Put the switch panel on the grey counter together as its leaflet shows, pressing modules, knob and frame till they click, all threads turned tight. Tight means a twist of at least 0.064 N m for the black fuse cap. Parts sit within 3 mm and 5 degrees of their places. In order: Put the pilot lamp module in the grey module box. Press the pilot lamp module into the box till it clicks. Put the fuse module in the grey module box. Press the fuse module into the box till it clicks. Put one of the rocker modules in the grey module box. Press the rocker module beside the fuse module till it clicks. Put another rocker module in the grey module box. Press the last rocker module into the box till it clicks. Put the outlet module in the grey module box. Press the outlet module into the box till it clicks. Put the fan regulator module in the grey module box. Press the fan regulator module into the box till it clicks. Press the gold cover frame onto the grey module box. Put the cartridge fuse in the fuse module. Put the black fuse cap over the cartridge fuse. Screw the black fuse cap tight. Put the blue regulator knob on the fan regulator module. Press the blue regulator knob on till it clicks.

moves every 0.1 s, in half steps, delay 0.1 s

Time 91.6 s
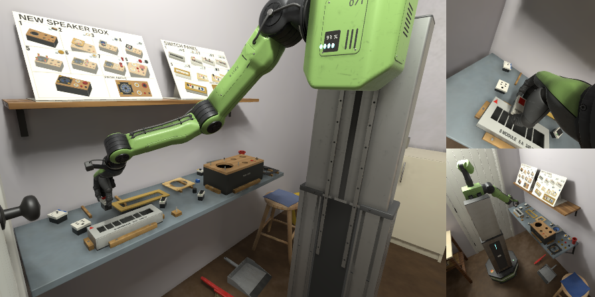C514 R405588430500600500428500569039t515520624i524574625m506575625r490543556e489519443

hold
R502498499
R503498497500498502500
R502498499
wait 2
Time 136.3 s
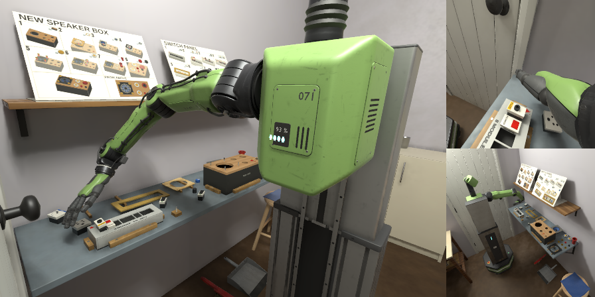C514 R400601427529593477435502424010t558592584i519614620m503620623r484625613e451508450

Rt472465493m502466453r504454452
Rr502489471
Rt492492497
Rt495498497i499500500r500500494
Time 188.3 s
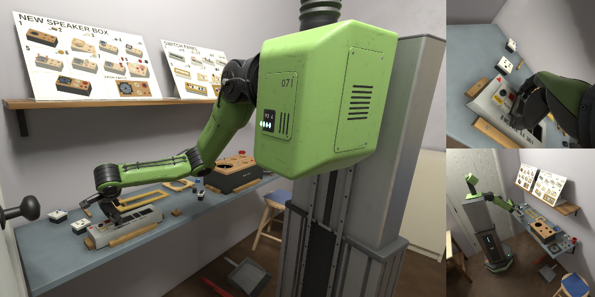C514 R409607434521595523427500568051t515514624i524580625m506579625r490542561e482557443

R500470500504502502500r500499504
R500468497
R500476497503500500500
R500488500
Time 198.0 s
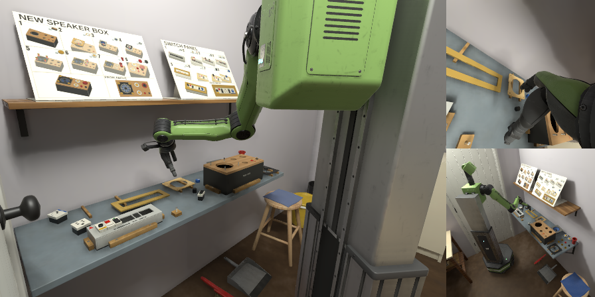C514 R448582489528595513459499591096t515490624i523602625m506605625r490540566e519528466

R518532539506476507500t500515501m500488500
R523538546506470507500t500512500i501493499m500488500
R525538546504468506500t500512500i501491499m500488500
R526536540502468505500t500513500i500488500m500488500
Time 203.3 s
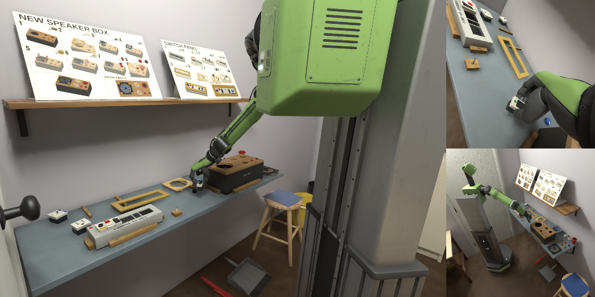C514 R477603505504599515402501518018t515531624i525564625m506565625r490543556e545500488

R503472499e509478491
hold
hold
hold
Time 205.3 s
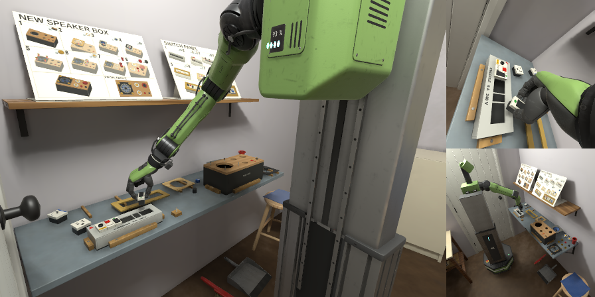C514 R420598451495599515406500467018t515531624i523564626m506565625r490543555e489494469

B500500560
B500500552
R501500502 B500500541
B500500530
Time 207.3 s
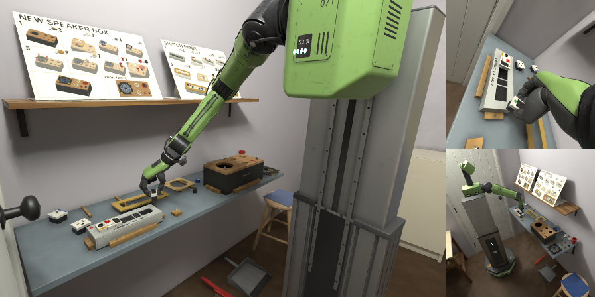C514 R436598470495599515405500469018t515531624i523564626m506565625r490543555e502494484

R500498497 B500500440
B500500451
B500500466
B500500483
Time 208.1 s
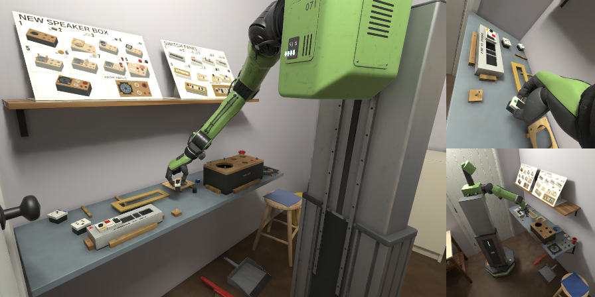C514 R453598491498599516401500487018t515531624i523564626m506565625r490543555e524494495

hold
hold
R499500499
R490498502501508501500i497484495m498486494
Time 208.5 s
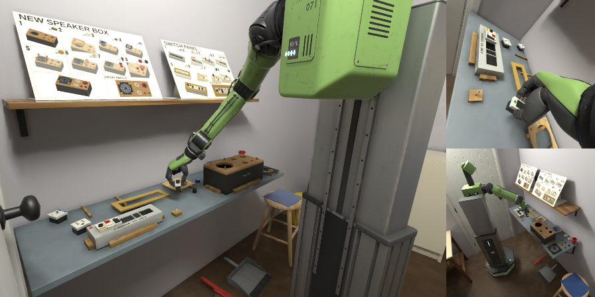C514 R453598491498599516401500487018t514531624i525563625m507565625r490543555e524494494

R481496507502516504500
R471496509500524506500
R462496512500532508500t504528489i497484494
R460496512500534508500
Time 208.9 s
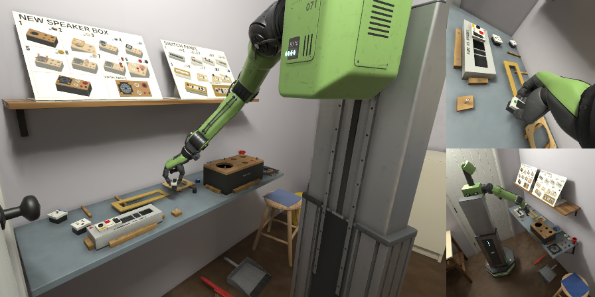C514 R447597493497599517400496504018t514531624i524564626m506565625r490543555e523498493

R462496512500534508500t504527489
R465496512500534508500i497485494m500487494
R465496512500534508500
R467496510498534509500
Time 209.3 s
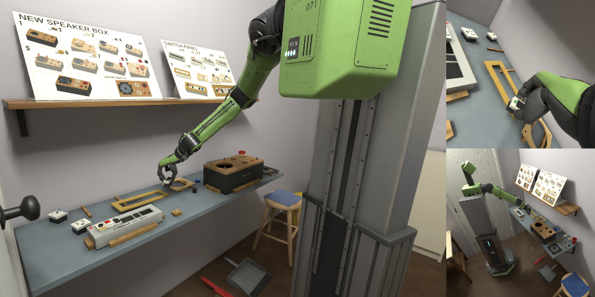C514 R440597496495598517404491527018t514531624i523564625m506564625r490543555e522502490

R468496509498534509500t504530487i498483494m499486494
R471496509498534509500t505532486m499485493
R473496506496534507500
R476494505497534506500i498482493
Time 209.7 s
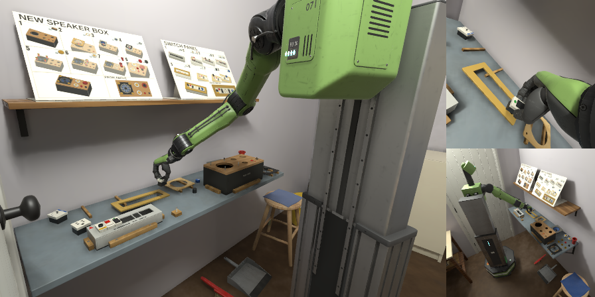C514 R433596498494598516416486553018t515531624i523564625m507564625r490543555e518510484

R478496504497534506500
R480496504496534507500
R482498502495534506500
R483496501495534506500
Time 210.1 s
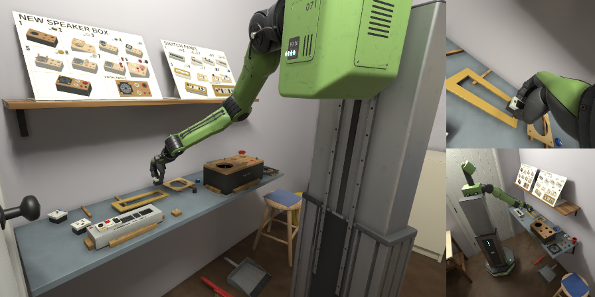C514 R429596498493599515434485573018t515531624i524563625m507564625r490543555e513515479

R484498497495534506500
R486498495495534506500t504531487i497483494m499486494
R488500492494534503500
R490500491494534503500
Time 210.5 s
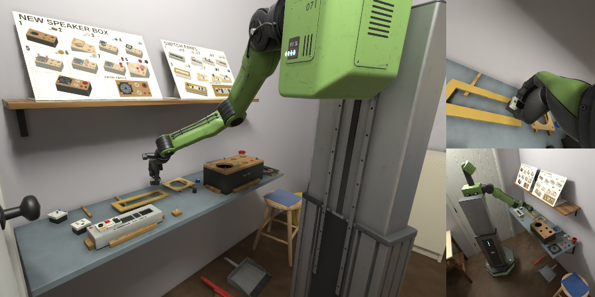C514 R426596497493599512455486588018t515531624i524563625m507564625r490543555e508519473

R489500488493532505500
R491502483493532502500
R492502482493534502500
R492502476493534502500
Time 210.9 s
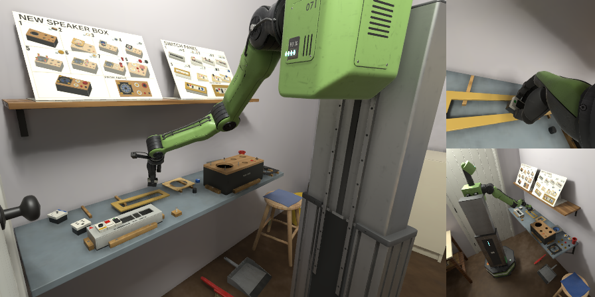C514 R424597494493599508479491597018t515531624i524564625m507564625r490543555e501522466

R493500475493534502500
R493502472493534499500
R494502471493534499500t505530488
R495500463493534499500
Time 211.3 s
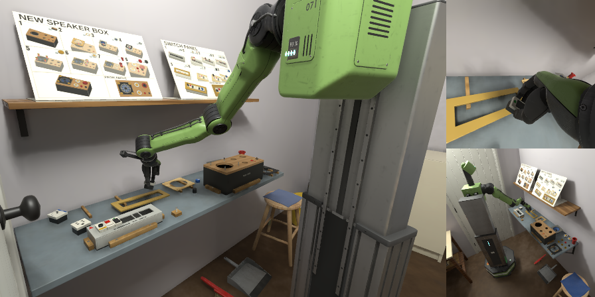C514 R422597488494600504505496600018t515531624i524564625m507564625r490543555e494523458

R497498459493534496500
R496498453493534496500
R496496451493534496500
R496494445493534493500
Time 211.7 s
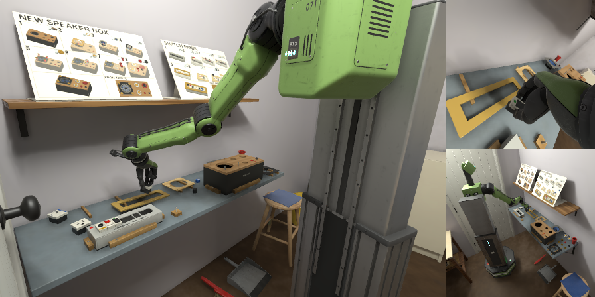C514 R422597479497600500527501596018t516530624i524564625m507564625r490543555e487523452

R497492441492534490500
R498490436492532490500
R499486432494532489500
R500480425495532488500
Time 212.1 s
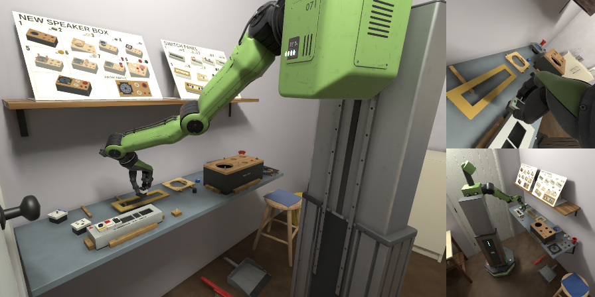C514 R421595464503600494553504585018t516530624i524564625m507564625r490543555e475519439

R502476423494530486500
R502476432496524486500
R503480446497518489500
R501488472498510493500
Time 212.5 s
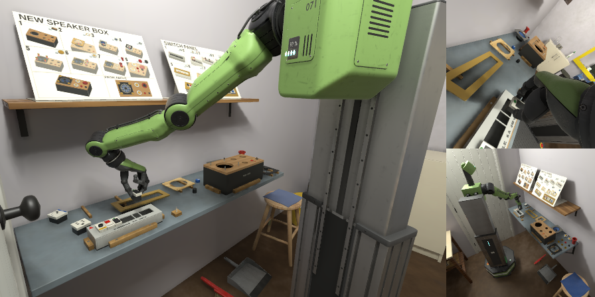C514 R422590450510599490567501574018t516530624i524564625m507564625r490543555e468514431

hold
hold
hold
hold
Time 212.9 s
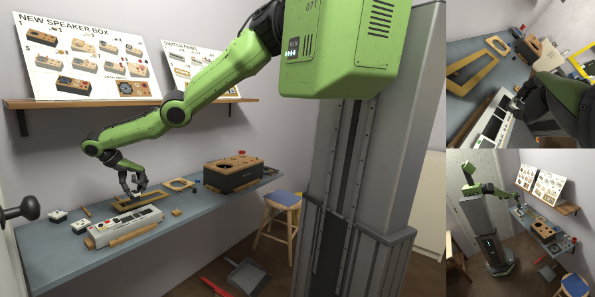C514 R422590448512599489569500572018t516530624i524564625m507564625r490543555e466512429

hold
R500500500
R501502501
hold
R501502501500502500500
hold
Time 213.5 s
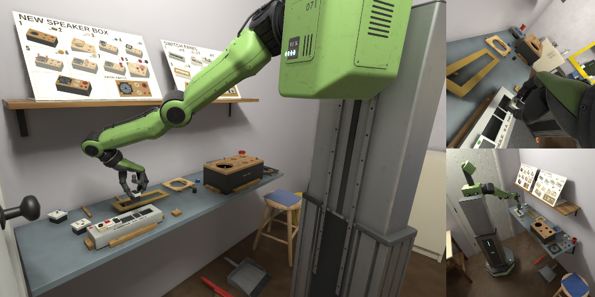C514 R422590448512599489569500572018t516530624i524564625m507564625r490543555e466512429

hold
R499500499
R500510500e500510500
R500526500e501528501
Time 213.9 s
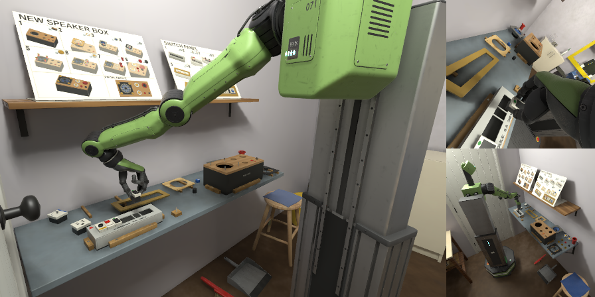C514 R422590448511599489570500572018t516530624i524564625m507564625r490543555e465512429

R500542500e500540500
R499548499e499544499
R499548499e499544499
R500542500e501546501
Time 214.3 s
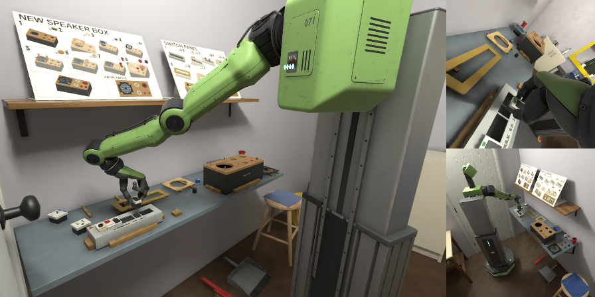C514 R422598448511599488570500572018t516530624i524564625m507564625r490543555e465519429

R500528500e503536503
hold
hold
hold
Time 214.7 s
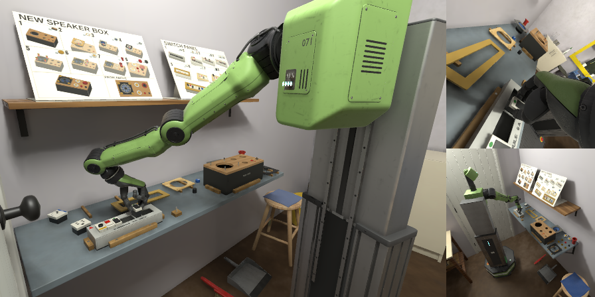C514 R422604448512599489570500572018t516530624i524564625m507564625r490543555e465526429

hold
hold
R500506500
R500514500e500514500
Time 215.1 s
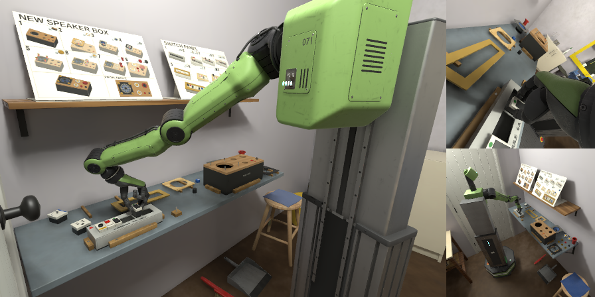C514 R422604448511599489570500572018t516530624i524564625m507564625r490543555e465526429

R500516500e501522501
R500512500e501516501
hold
hold
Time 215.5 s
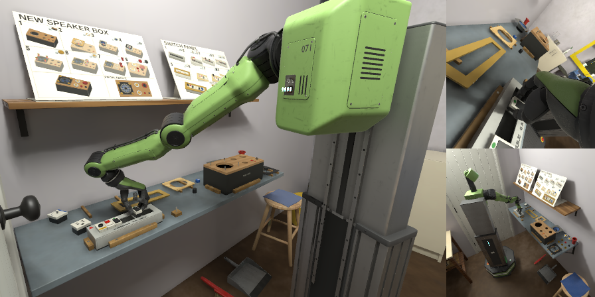C514 R422607448512599489570500572018t516530624i524564625m507564625r490543555e465529429

hold
R500504500
R500512500e500512500
R500516500e501520501
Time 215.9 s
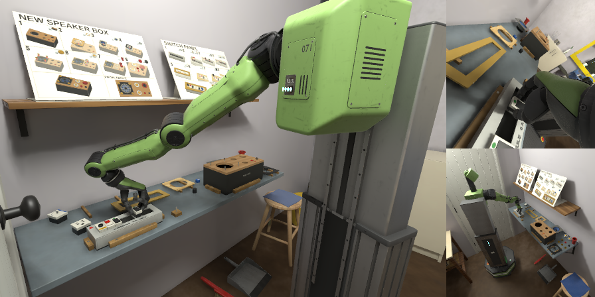C514 R422608448511599489570500572018t516530624i524564625m507564624r490543555e465529429

R501514499
hold
Rt505531487i497483494
hold
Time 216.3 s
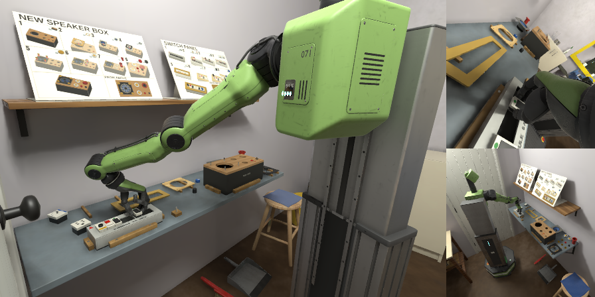C514 R422609448512599489570500572018t516530624i524564625m507564625r490543555e465531429

hold
Rt502516495i499491497m499493497
Rt500499500i501500500m500499500
Rt500499500i500501500m500501500
Rt500498500i500503500m500503500
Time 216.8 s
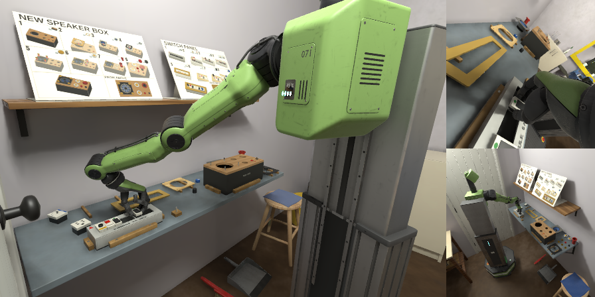C514 R422609448512599489570500572021t516529624i524565625m507565625r490543555e465531429

Rt500497500i500504500m500504500
Ri500503500
R500500500t500497500m500501500r500499502
Rr500499505
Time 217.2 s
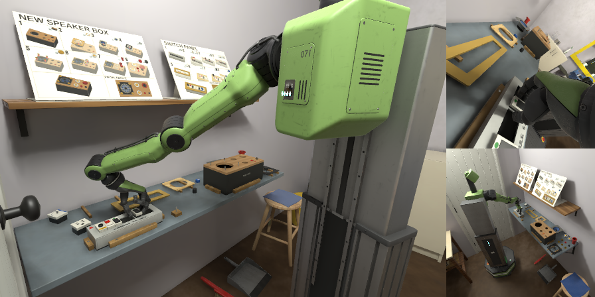C514 R422610448512599489570500572028t515525624i524569625m507569625r490543556e465531429

R499486499501500499500r500499506
R499462499504498496500r500499505
R500458500r500499505
R501478501r500499504
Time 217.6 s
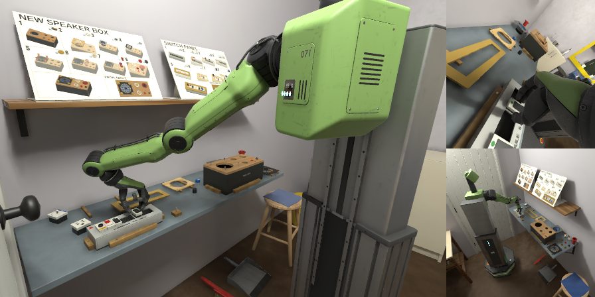C514 R422604448513599491569498572029t515524624i524569625m507569625r490541563e467533431

hold
hold
Rr500500501
Rt504502500i500504500m499501501
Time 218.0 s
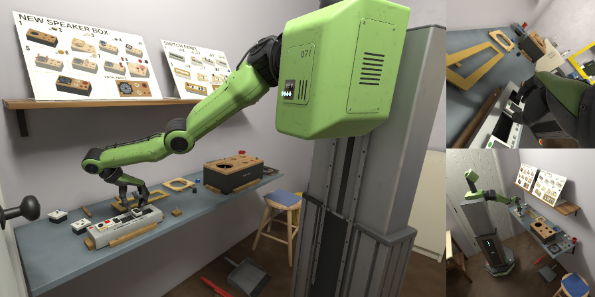C514 R422603448514599491569497572029t515524624i524569625m507569625r490540566e467533431

Rt528515497i501523500m499512503r500499507
Rt547535485i503549491m500542502r499508533
Rt544552469i502557480m499568487r495550553
Rt518558458i501544477m498563477r494594529
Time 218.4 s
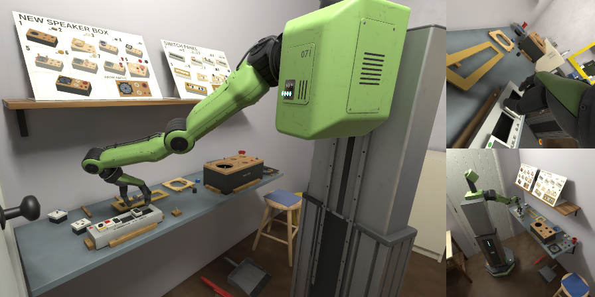C514 R422603448514599491569497572043t564557610i527617617m506614627r489552605e467533431

Rt493546464i500525481m498538477r494592493
Rt487525480r496553476
Rt492508495i499500499m500503497
Rt498493506i493478518m499479515r500495504
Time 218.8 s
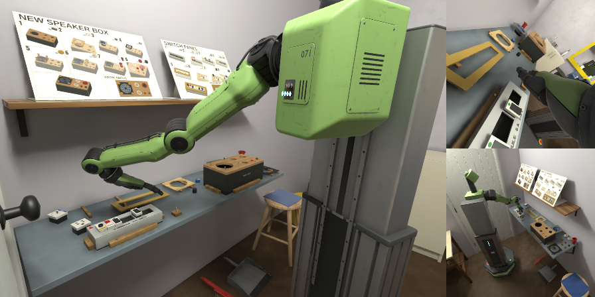C514 R422603448514599491569497572029t559602575i526641600m505651604r482644599e467533431

Rt494479513i490445529m499432519r502450522
Rt483465511i493420521m501403486r506409502
Rt471457500i498436507m502423457r507413461
Rt473464495i500466498m503466458r505453451
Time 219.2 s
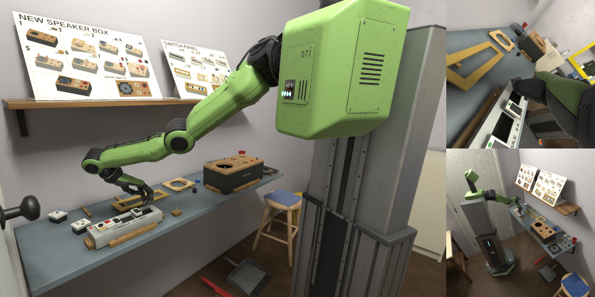C514 R422603448514599491569497572000t541568588i517563628m505550598r488551600e467533431

Rt483478494
Rt491490497i500496499m500498493r500498492
Rt497498498i500496499m500500495r500500494
R503506497t499499499i500496499
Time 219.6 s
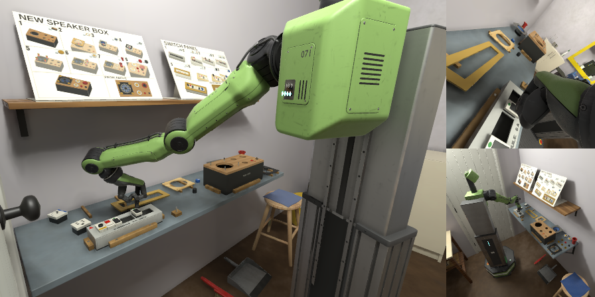C514 R422603448514599491569497572000t523545583i517551626m506543577r490539570e467533431

R506516497t498499498
R506520497t499499498
R503514497t499500499i500499500
R503520497
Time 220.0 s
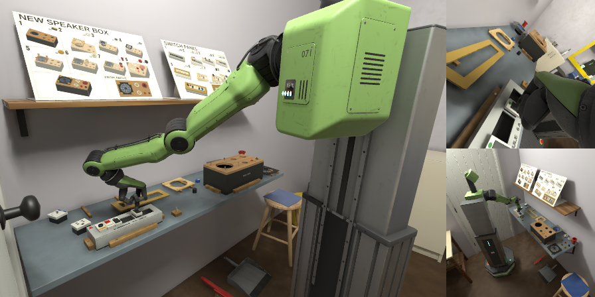C514 R423605448513599491569498572000t522544581i517548625m506544575r490540566e467533430

R504530498499500501500
R506532497
hold
hold
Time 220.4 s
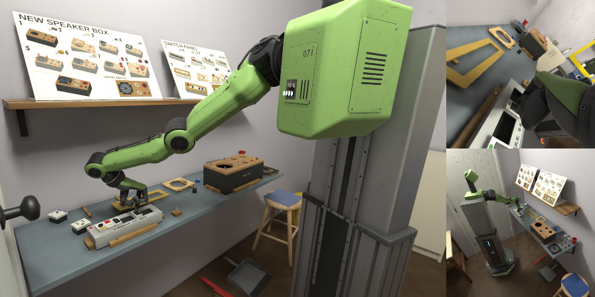C514 R423607448512599491570498572000t521544580i518545624m506544575r490540566e467533430

hold
R500526497
R499530499497500500500
Ri499503501
Ri499504501
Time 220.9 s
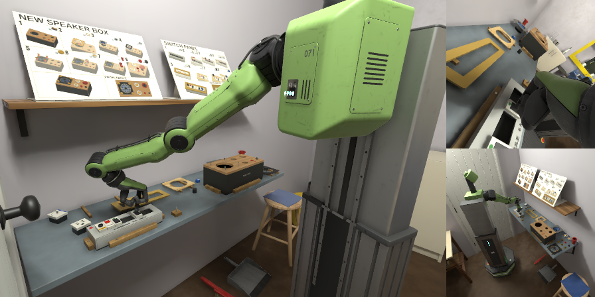C514 R423607448511599490570499571000t521544580i518545624m506544575r490540566e466532430

hold
hold
R501530499497498500500i499504502
R501520499e500492494
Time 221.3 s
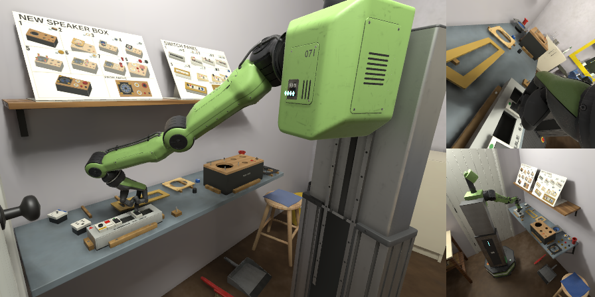C514 R423607448511599490570499571000t521544580i517546624m506544575r490540566e466532429

R501506499i499505501e500478494
R501494499e500468494
R501484499i499506502e500470497
Ri500502501
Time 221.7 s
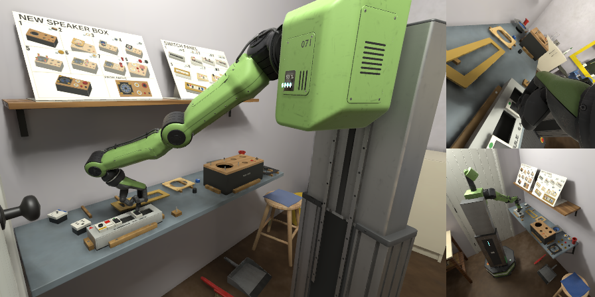C514 R423606448512599489570500572000t521545581i517550625m506544575r490540566e466528429

Ri500498500
R500498500i501495499
hold
hold
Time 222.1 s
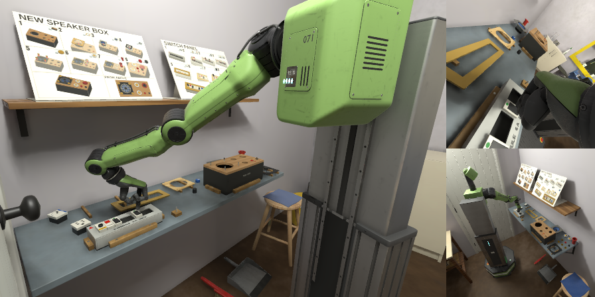C514 R423605448512599489570500572000t521545581i517548625m506544575r490540566e466525429

hold
Rt499500506i499508502m500500503
Rt498494525i499521504m499504520
Rt496472541i501539504m499522540
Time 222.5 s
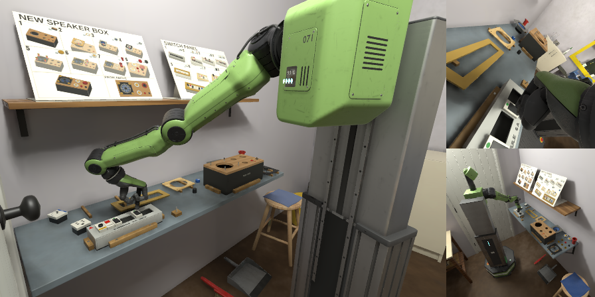C514 R423604448512599489570500572000t521544585i517551625m506543577r490540566e466525429

Rt495449534i503549499m500547544
Rt496454516i505538496m501556527
Rt498471501i505521496m501533509
Rt499488498m501518500
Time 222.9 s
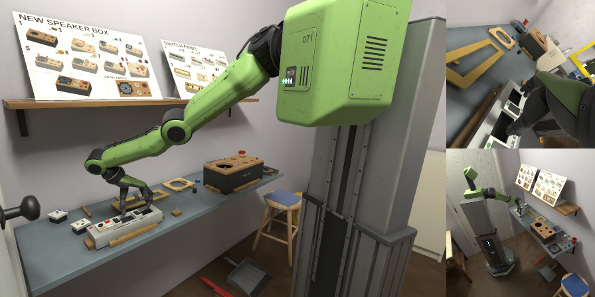C514 R423604448512599489570500572094t515492624i522603625m506599626r490540566e466525429

Ri502503499
Rt500502500i501498500m500500499
R499498513501500501500t500511501i500486501m500489499
R497496530503502503500t500514501i500485501m500489500
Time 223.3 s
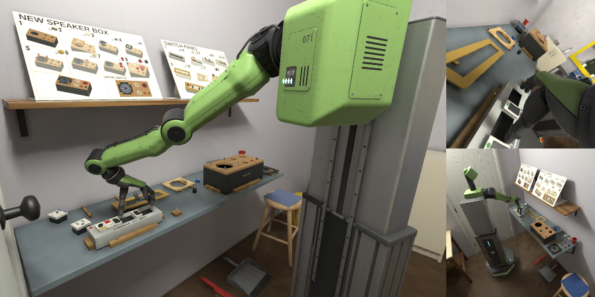C514 R423604448512599489570500572096t515490624i524603625m506602625r490540566e466525429

R495494550504504504500t500514500i500487500m500488500
R493490567506504505500t500503500i500499500m500498500
R494488578507504507500t501516500i500491500m500490499r500500498
R495486577509504508500t500504500i500496500m500495500r499500500
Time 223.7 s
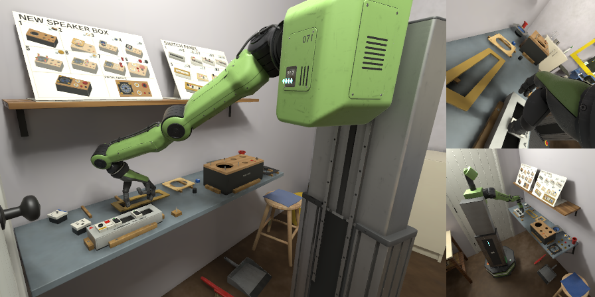C514 R421602463507600493572500570067t515507625i523588625m506589625r490540565e465523435

R495484577509504508500t500501500i500499500m500499500r500500501
R497482575507504507500t500497500i500501500m500500501r500500501
R499484567507502507500t500499500m500499500
R500486551506502505500
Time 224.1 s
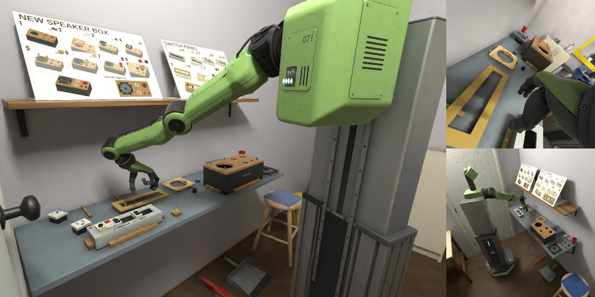C514 R421599477502600498574500568062t515509625i523586625m506586625r490540566e465520441

R500492530
R501496511
hold
hold
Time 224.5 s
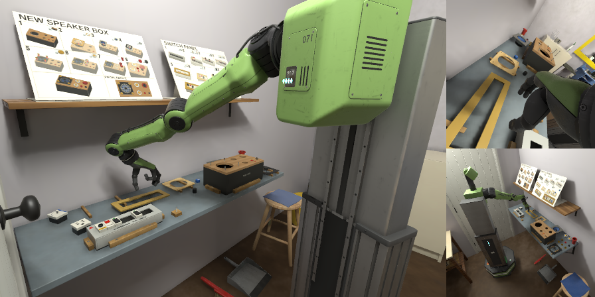C514 R420598483500600500574500567061t515509624i523585625m506585625r490540566e465518444

hold
hold
hold
R501500499
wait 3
B500500494
B500500479
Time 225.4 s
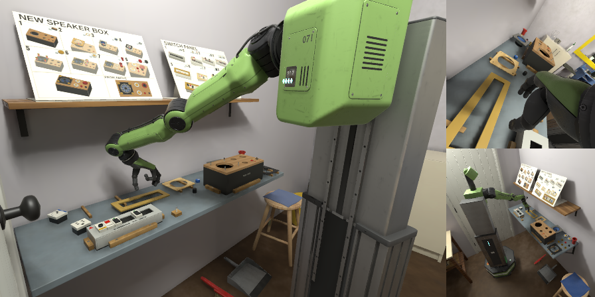C514 R421598483500600500574500567061t515509624i523585625m506585625r490540566e465519444

R501500501 B500500461
R503500505 B500500447
B500500438
B500500436
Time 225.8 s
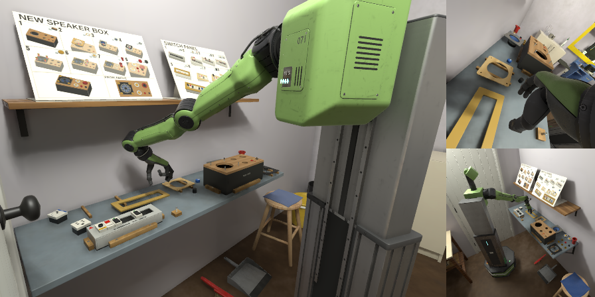C514 R434598500501600500582500558061t515509624i523585625m506585625r490540566e472519454

R500500500 B500500440
B500500450
R499500497 B500500464
B500500481
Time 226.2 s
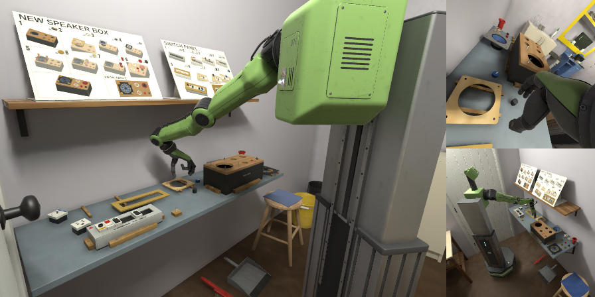C514 R457598522500600500591500542061t515509624i523585625m506585625r490540566e487518471

R497500497 B506500496
R496498494 B520500502
B535500502
R492504499 B545500500
